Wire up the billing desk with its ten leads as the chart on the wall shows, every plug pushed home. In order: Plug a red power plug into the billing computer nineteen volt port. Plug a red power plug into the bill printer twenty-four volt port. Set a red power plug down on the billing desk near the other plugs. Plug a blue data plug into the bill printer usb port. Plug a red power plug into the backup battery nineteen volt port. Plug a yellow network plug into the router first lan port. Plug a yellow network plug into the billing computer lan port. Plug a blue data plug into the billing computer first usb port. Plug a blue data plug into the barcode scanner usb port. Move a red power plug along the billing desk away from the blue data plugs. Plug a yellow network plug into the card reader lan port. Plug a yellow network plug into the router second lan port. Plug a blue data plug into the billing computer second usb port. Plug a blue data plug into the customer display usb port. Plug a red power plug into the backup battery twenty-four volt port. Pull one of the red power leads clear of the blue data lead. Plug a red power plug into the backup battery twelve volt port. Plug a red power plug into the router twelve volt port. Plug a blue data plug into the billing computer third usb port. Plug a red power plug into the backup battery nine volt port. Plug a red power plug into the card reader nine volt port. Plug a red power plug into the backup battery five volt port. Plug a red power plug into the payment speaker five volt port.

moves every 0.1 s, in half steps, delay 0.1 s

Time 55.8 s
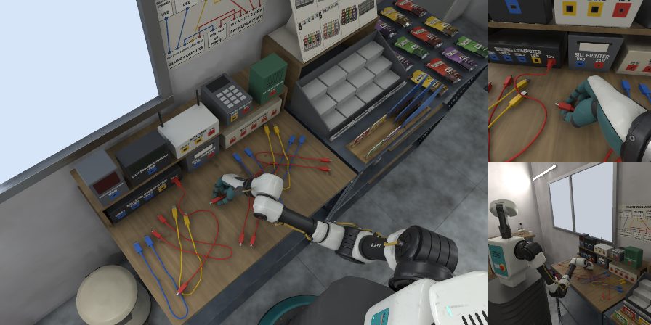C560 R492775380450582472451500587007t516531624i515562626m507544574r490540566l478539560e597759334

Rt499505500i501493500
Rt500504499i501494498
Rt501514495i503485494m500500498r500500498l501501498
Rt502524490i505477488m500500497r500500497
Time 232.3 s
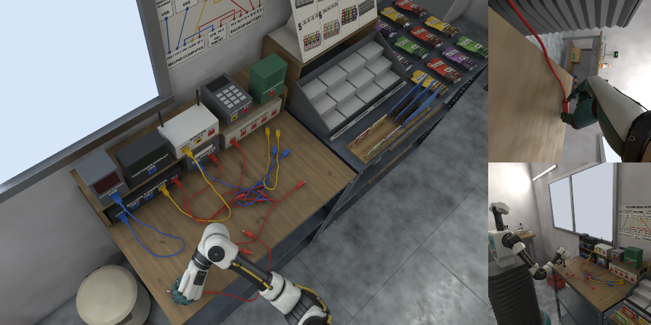C560 R464775303430571493509500400014t515526624i515567626m507544568r490541562l478539555e555753285

R500472498m500500505r500500502l501499503
R500452498
R500436498m500500502r500500502
R500430498r500500502l500501501
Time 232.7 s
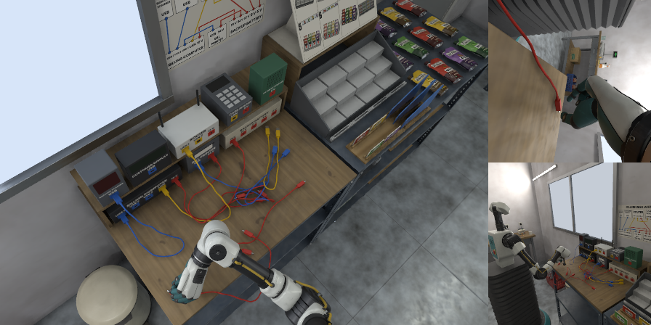C560 R464767303430571494509500400014t515527624i515567626m507544573r490541564l479538558e556751288

R500434498r500499501
R500452496r500499501l500501501
R500468496
R500484498
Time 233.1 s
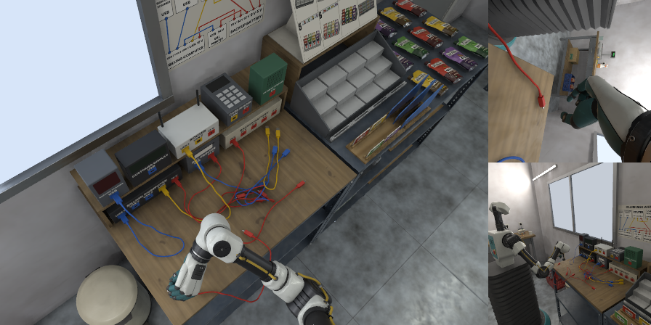C560 R464757303430571494509500400014t515527624i515567626m506544574r490540566l479539559e556747293

hold
hold
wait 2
R502488496500506500500
R502478496500512500500
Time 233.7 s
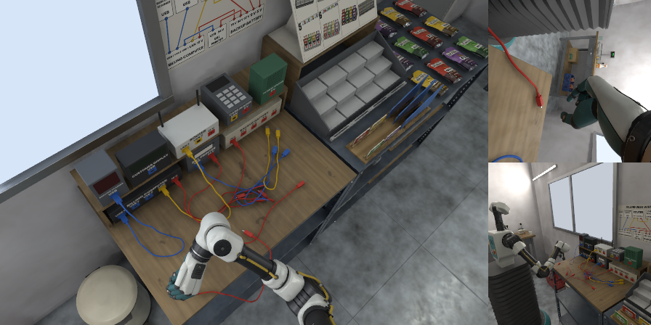C560 R464756303430571494509500400014t515527624i515567626m506544574r490540566l479539559e556747293

R501478494502520500500
R499488492502524500500
R501502492500528500500
R501512494500528502500
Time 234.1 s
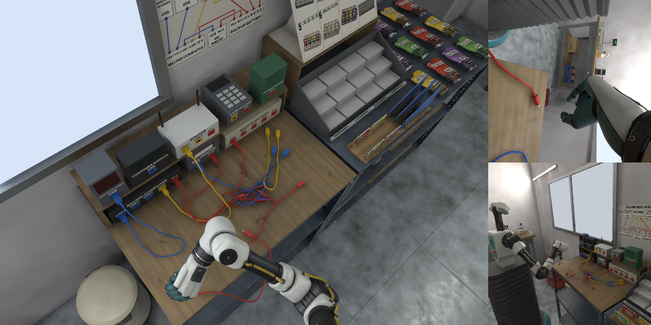C560 R464754303430571506492500400014t515527624i515567626m506544574r490540566l479539559e562747292

R501522494500528502500
R499530494500526500500
R499536494500520500500
R499538494502514500500
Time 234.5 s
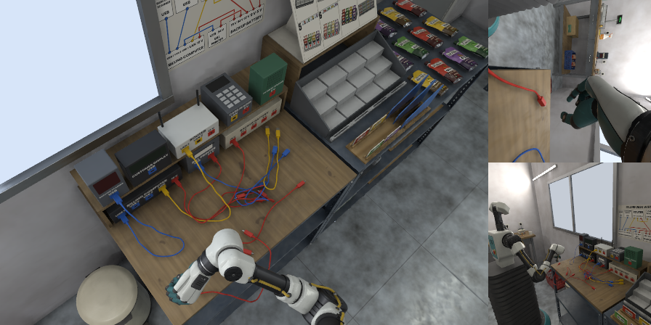C560 R464760303432571518474500403014t515527624i515567626m506544574r490540566l479539559e567751285

R500532496
R500524496
R500514498
R500508498
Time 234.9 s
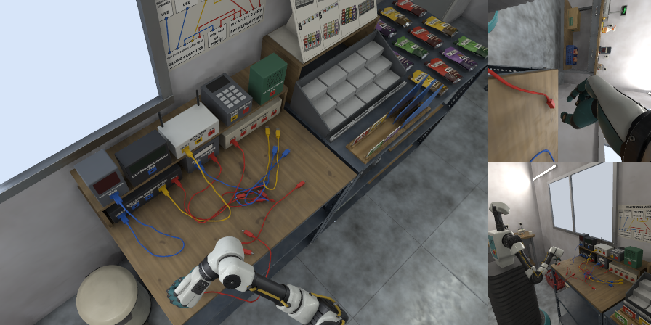C560 R464766303432571520471500404014t515527624i515567626m506544574r490540566l479539559e567754281

hold
hold
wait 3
R498508498
R498518498
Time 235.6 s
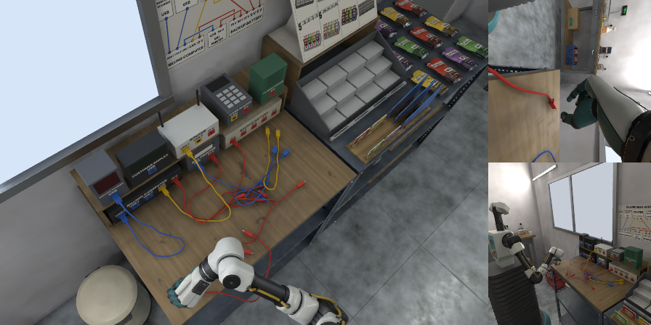C560 R464766303432571520472500404014t515527624i515567626m506544574r490540566l479539559e567754281

R500526498
R500526496
R500526496
R500520498
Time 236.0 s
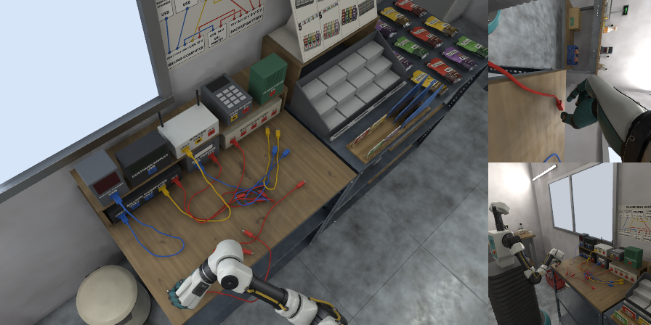C560 R464773302432571520472500404014t515527624i515567626m506544574r490540566l479539559e566756277

R500516498
R500512498
hold
hold
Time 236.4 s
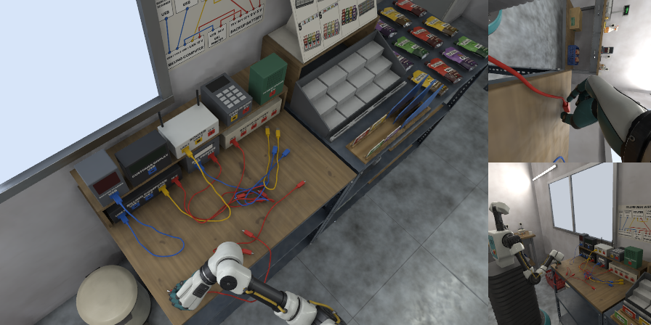C560 R464776303432571520471500404014t515527624i515567626m506544574r490540566l479539559e566756276

hold
R500498498t500505500i500494500
R500500498
Rt500505500i500493500
Rt500505500i501492500
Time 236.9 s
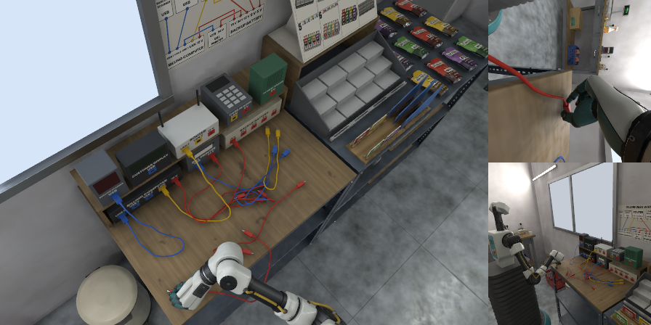C560 R464776302432571520472500404007t515531625i515563626m506544574r490540566l479539559e566756276

Rt500505500i501492499
R500500500500500500500t500505500i501491499
Rt500504499i501491498
Rt501514495i503482494m500500498r500500498l500500498
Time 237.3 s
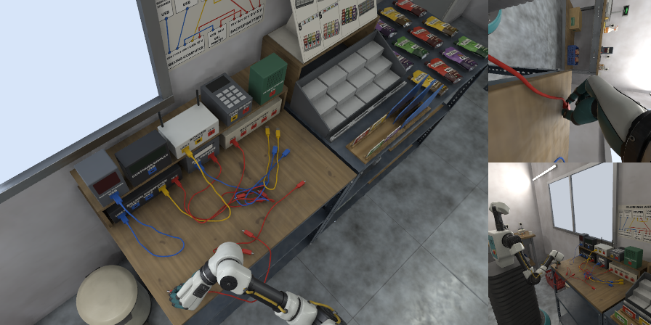C560 R464776302432570520472500404003t515534625i515559627m506544574r490540566l479539559e567756276

Rt502524490i505473488m500500497r500500497
Rt503527488i506471486m500500497l501500497
Rt503528488i506470486m500500497r500500497
Rm500500497r500500497l501501498
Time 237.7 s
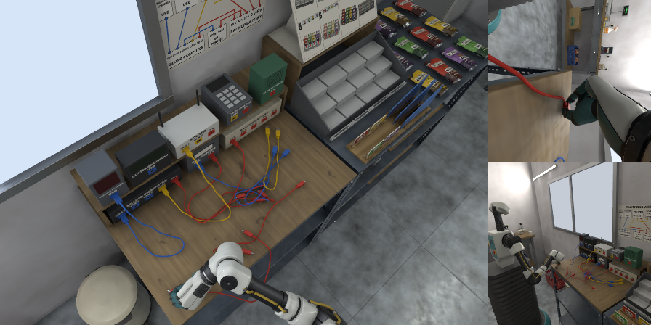C560 R464776302432570520472500404000t515535624i516557626m506544571r490540563l479539557e567756276

Rm500500497l501501498
R500492500502496500500m500500497r500500497l500500498
R500478504506492499500m500500497l500500498
R501456506510488501500t503524490i505474488m500500497r500501497l500500498
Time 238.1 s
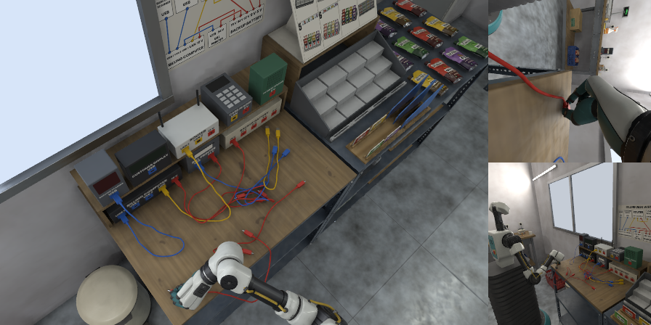C560 R465775303432570520473501404000t515535624i516557626m506544568r490540560l479540554e567756276

R500440504512484501500t501516495i503481493m500500497r500501497l500501498
R499430506514482503500t501513496i502485495m500500497l500501498
R495422509517480504500r500501498
R493420513517482504500m500501498l500501499
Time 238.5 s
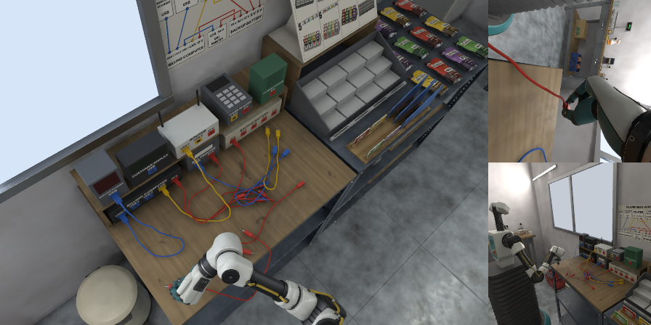C560 R464763304428567518484510402001t515534625i516557627m506544564r490541557l478541552e566753283

R493418515517482504500r499501499
R493418515517484504500
R493416515517484504500
R493418513515486505500
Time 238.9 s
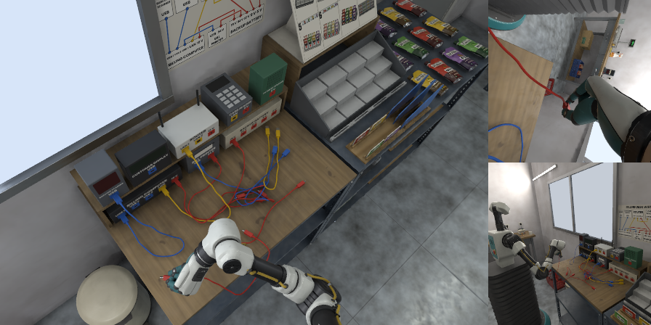C560 R463746308424563517496521402002t515534625i516557627m506545563r490542556l478542551e562746294

R495420515515486505500
R496420517515488505500
R498418518517490506500
R500420518517492506500
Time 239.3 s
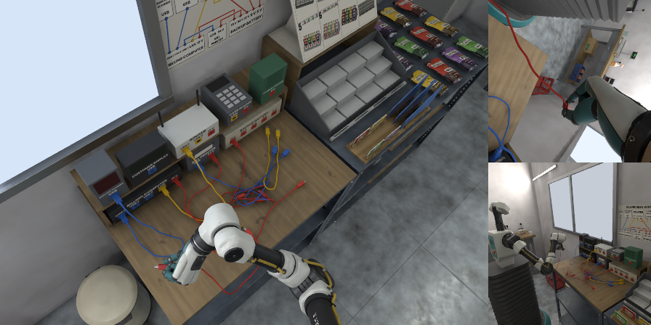C560 R462730311420558516504531405002t515534625i516557627m506545563r490542556l478542551e557739302

R504418518517492504500
R504420518515494505500
R506420520515496507500
R506422520515496509500
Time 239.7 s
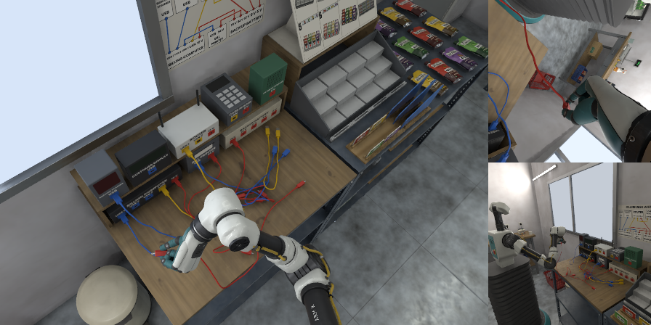C560 R463712316417553519507543410002t515534625i516557627m506545563r490542556l478542551e552728311

R506418520517498508500
R506418520517500510500
R506420520517502510500
R506424518515502511500
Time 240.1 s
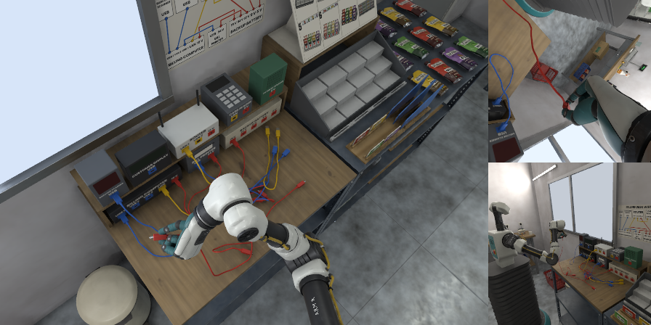C560 R464698321414546523505552415002t515534625i516557627m506545563r490542556l478542551e550722315

R506428516513502511500
R506434516513504513500
R505444514511504511500
R503456510509504509500
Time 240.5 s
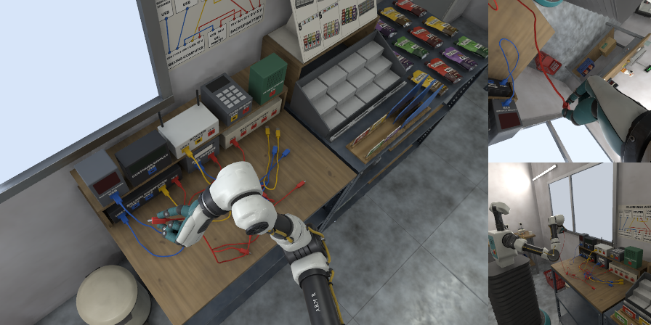C560 R465683325411535529498560420002t515534625i516557627m506545563r490542556l478542551e549713319

R501468510507504507500
R499478508507502505500
R498486504504502504500
R498492500
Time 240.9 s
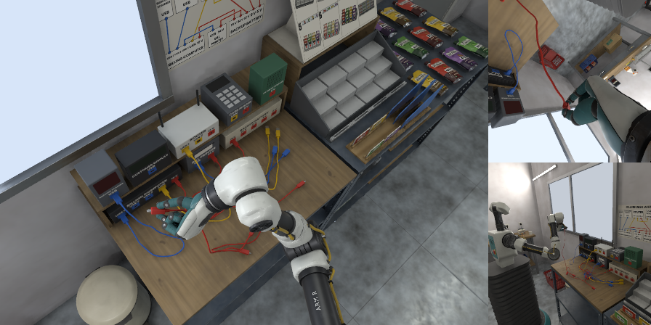C560 R465678328410531532494563423002t515534625i516557627m506545563r490542556l478542551e548711320

Rt502514495r500501500
hold
hold
hold
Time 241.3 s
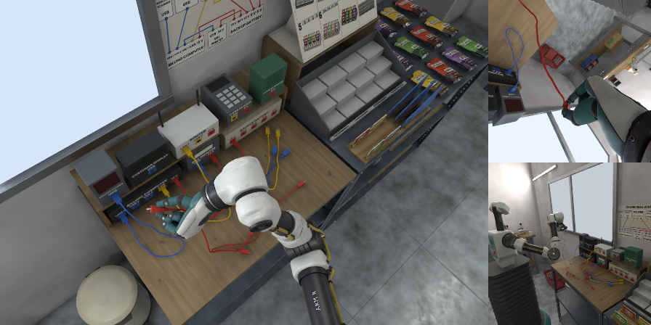C560 R465678328410530533493563423002t516534624i516557627m506545563r490543556l478542551e548711320

hold
hold
R496512500500500498500
R492530503498500496500
R488548503493502493500
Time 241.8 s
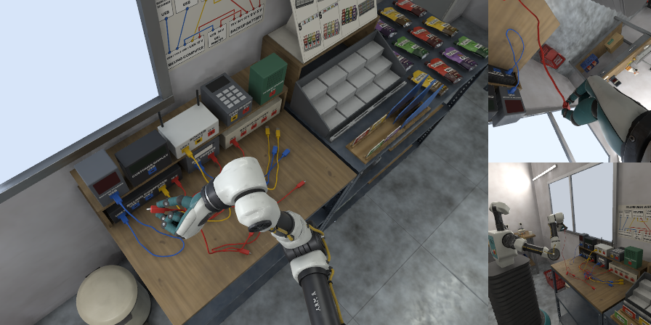C560 R464681328411532532494563423002t516534624i516557627m506545563r490543556l478542551e548713319

R488558503491502491500
R486568503489502491500
R486576501487502491500
R484580500487502491500
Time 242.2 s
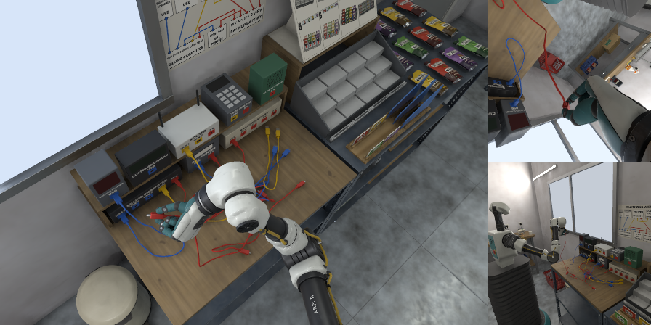C560 R462694329413538531496558419002t516534624i516557627m506545563r490543556l478542551e548718317

R484580498487502491500
R483578496485502491500
R485576491485500493500
R484578485483500494500
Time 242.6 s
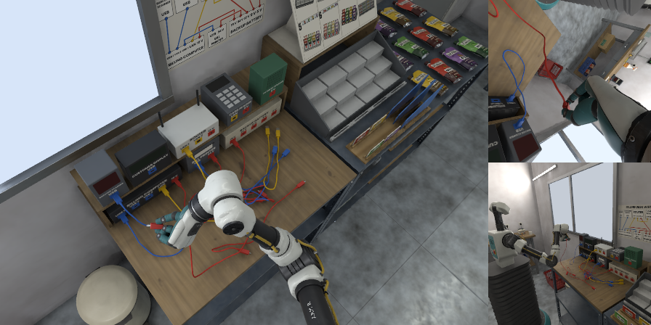C560 R459711329416547528499550413002t516534624i516557627m506545563r490543556l478542551e548727312

R484576479483500496500
R485576473483500496500
R485574469483498496500
R485572467481496496500
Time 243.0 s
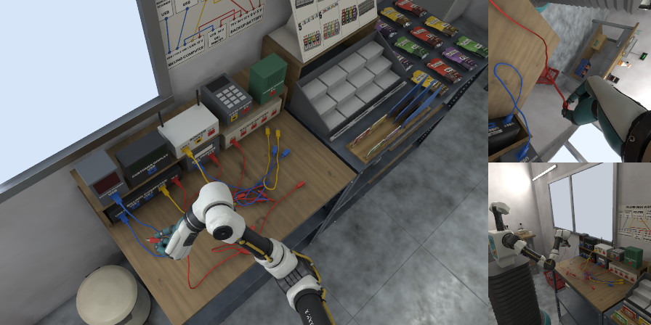C560 R455730324418553520501538407002t516534624i516557627m506545563r490543556l478542551e547738304

R487570467481496496500
R490572465481498494500
R494570460481498494500
R498568458481496492500
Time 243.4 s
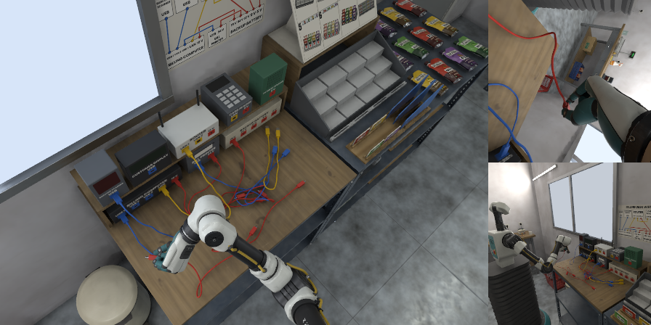C560 R453745317420558511504525403002t516534624i516557627m506545563r490543556l478542551e546745296

R506568457483494492500
R512566459485492489500
R518564458485492487500
R519560464485494487500
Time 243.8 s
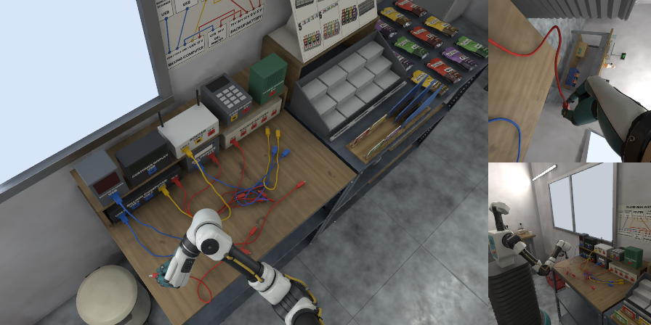C560 R455760309424565500510513401002t516534624i516557627m506545563r490543556l478542551e547750289

R517558470485496489500
R510552481487500491500
R505544489491504493500t500514496
R502534496493504495500
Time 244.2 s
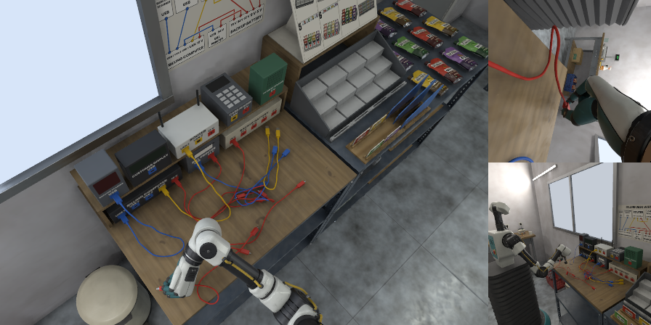C560 R458770305428569494512503401002t516534624i516557627m506545563r490543556l478542551e548752286

R502524498495504494500
R500512498
hold
hold
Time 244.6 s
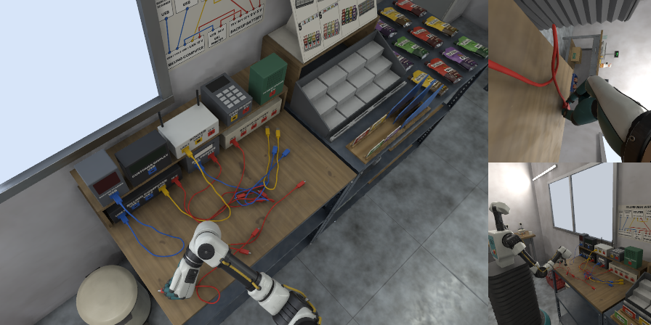C560 R458775305430571493510500400002t516534625i516557627m506545563r490543556l478542551e547753284

hold
hold
Rt500511497i502489496
Rt500504499i501496499
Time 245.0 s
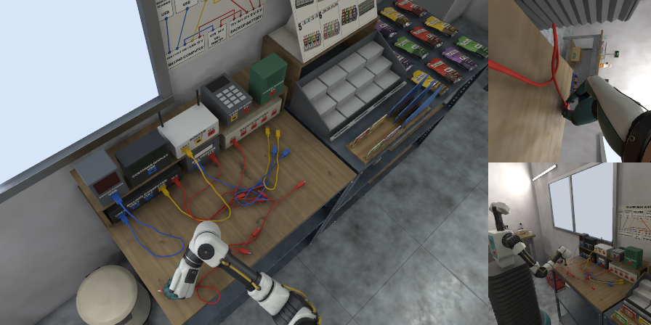C560 R458775305430571494510500400002t515534625i516557627m506545563r490543556l478542551e547753284

Rt500499500i500501500
Rt500497500i499503500
Rt500495500i499505500
Rt500490499i499512498m500499505r500499502l501498502
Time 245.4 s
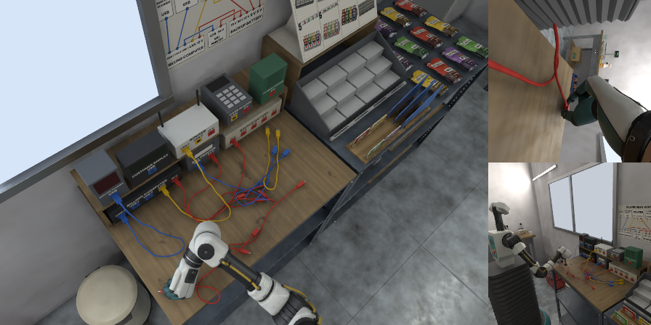C560 R458775305430571494510500400007t515531625i515559627m506545563r490543556l478542551e547753284

Rt500494500i499509499m500499504r500498506l501498505
Rt500498500i500505499m500499508r500500505l500499504
Rt500502500m500500504r500499503l500499503
R502488498i500499500m500501504r500500502l500500502
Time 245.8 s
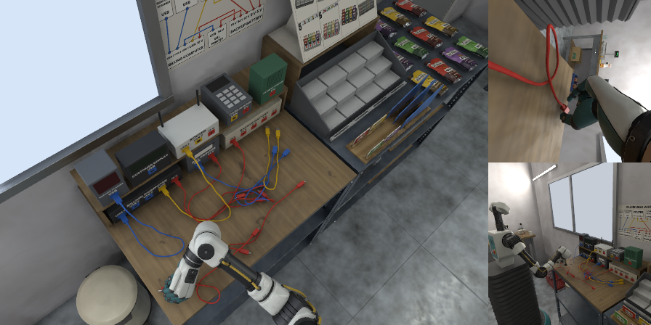C560 R458775305430571494510500400016t515525625i515568625m506544569r490541561l478540555e547753284

R502474498m500500502r500500502
R500452498i500499500m500500502r500500502l500500502
R500436498i500499500m500500502r500500502
R500430498m500500502r500500502l500500502
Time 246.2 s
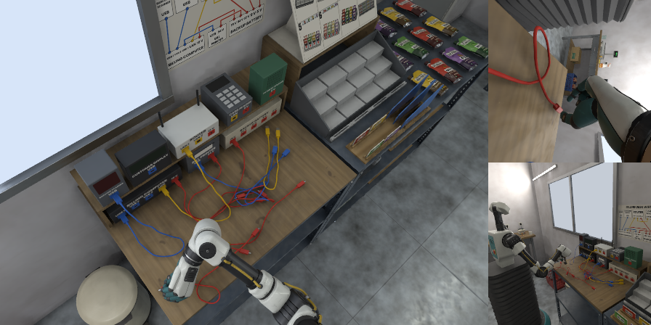C560 R458767305430571494509501400014t515527624i515567625m507544572r490541564l478539558e547751287

R500434496r500500502
R500450498m500500502l501500501
R500466498r500499501
R500482496
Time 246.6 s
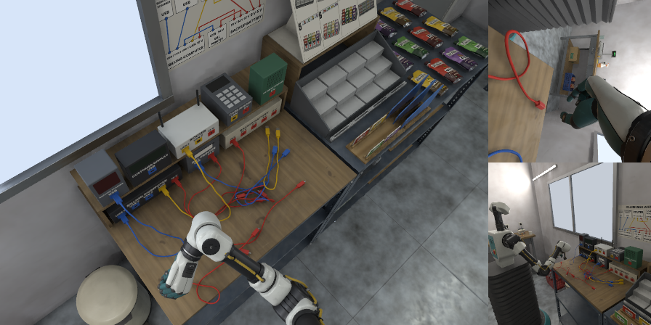C560 R458758305430571494509501400014t515527624i515567625m507544574r490541566l478539559e547749290

hold
hold
hold
hold
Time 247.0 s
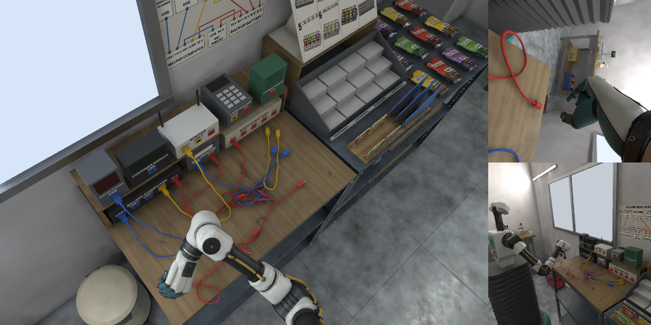C560 R458756304430571493510500400014t515527624i515567625m507544574r490540566l479539559e547749291

B500498500
R502496498 B499493500
B497486500
B495478499
B493471499
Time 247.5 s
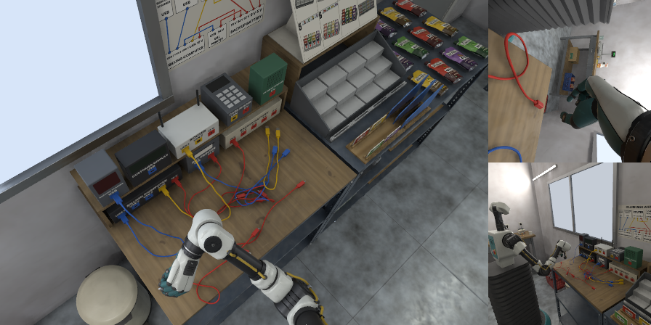C560 R460756307430571494510501400014t515527624i515567625m507544574r490540566l479539559e552748295

B491466499
B490461499
B490457499
B489455499
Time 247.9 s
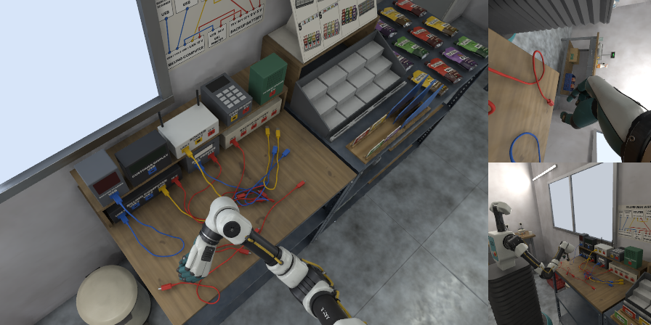C560 R473756318430571494509500400014t515527624i515567625m507544574r490540566l479539559e565748306

B489454499
B489454499
B489455499
B489457499
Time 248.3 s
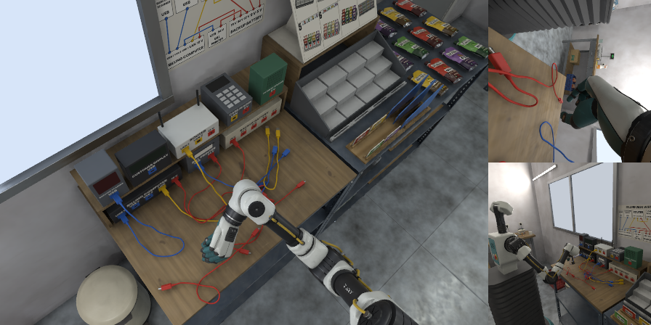C560 R489756332430571494509500400014t515527624i515567625m507544574r490540566l479539559e579749319

B490461499
B492465499
B493471499
R498498498 B495479500
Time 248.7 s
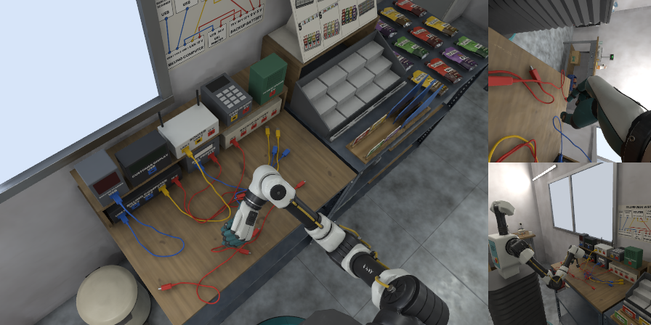C560 R502756343430571494509500400014t515527624i515567625m507544574r490540566l479539559e591749329

B497486500
B498494500
hold
hold
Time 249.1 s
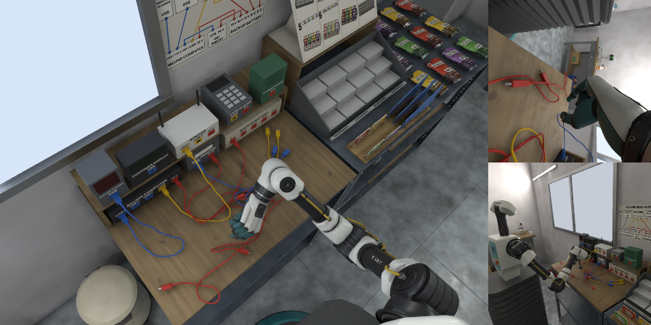C560 R505756346430571494509500400014t515527624i515567625m507544574r490540566l479539559e594749331

hold
hold
R514488517t500499500i500501500
R525476532500504500500
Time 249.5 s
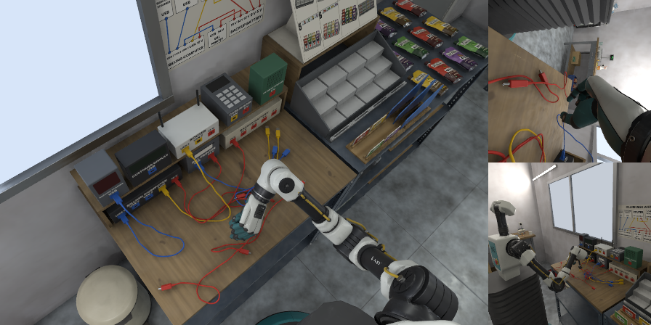C560 R505756346430571494509500400014t515527624i515567625m507544574r490540566l479539559e594749331

R537466549500508500500
R546464560500514500500
R553464573500522500500
R556466579500528500500
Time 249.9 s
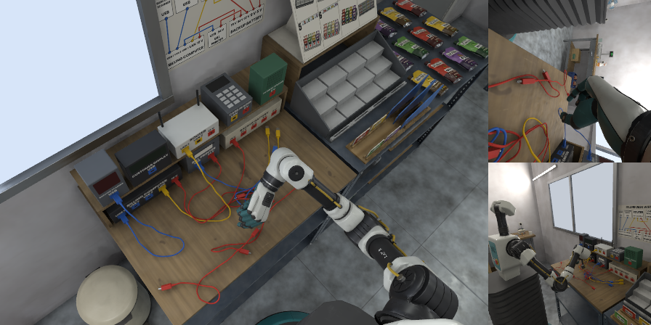C560 R513750358430571499501500400015t515526624i515568625m507544575r490540566l479539559e609738343

R559470585500534502500
R559472587500538502500
R557476587500538500500
R553476587500538500500
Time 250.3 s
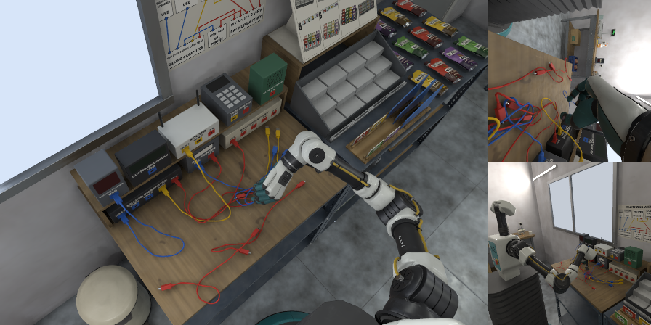C560 R525745376431571516477500403015t515526624i515568625m507544575r490540566l479539559e628719351

R551480587502538500500
R551484589502538500500
R547488590502540500500
R543490586500540502500
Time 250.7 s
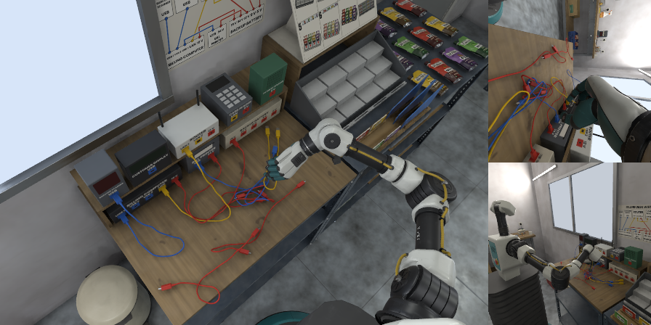C560 R535742393437571532455500411015t515526624i515568625m507544575r490540566l479539559e637705353

R538492583500540500500
R534494581500540500500
R530498579502540500500
R525502574502538500500
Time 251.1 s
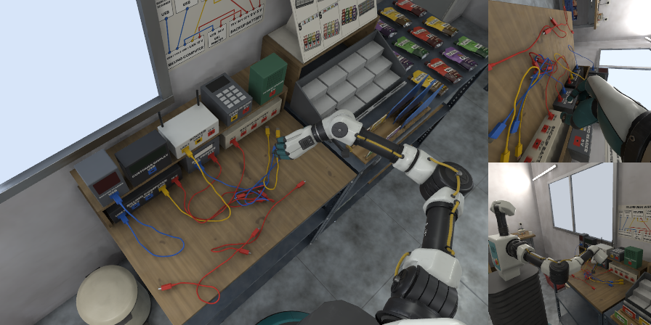C560 R543741412449571548431500427015t515526624i515568625m507544575r490540566l479539559e640696354

R519506568500538500500
R514508565500540500500
R510512561502540500500
R505514556502540500500
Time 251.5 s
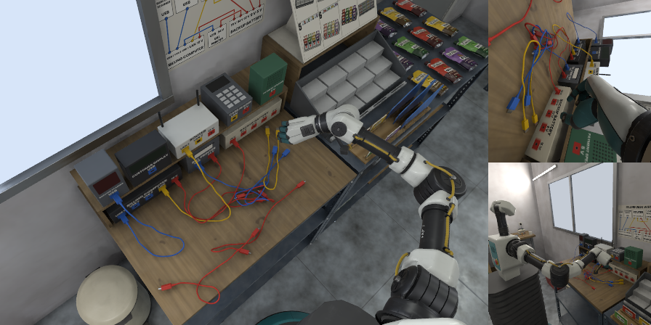C560 R549743429466571561413500451015t515526624i515568625m507544575r490540566l479539559e637706353

R501518550502540500500
R496520545502540500500
R494526539502542500500
R491532533502540500500
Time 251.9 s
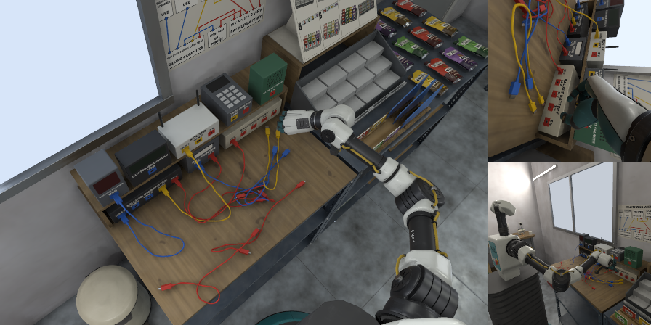C560 R550747440484571568403500477015t515526624i515568625m507544575r490540566l479539559e627720351

R489542529502536500500
R488550525502530500500
R488556517502518500500
R491556509502508498500
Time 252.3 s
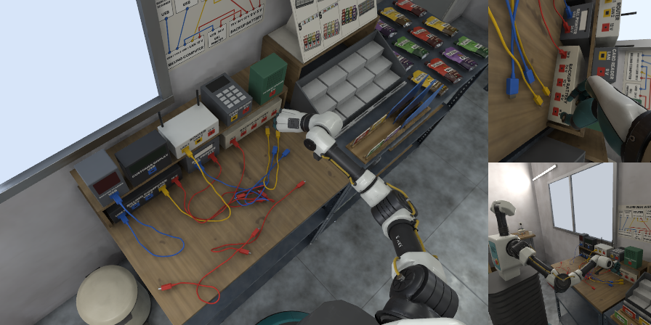C560 R549757447500571570400500500015t515526624i515568625m507544575r490540566l479539559e614731348

R494542503
R498526498
R500514498
R500510496
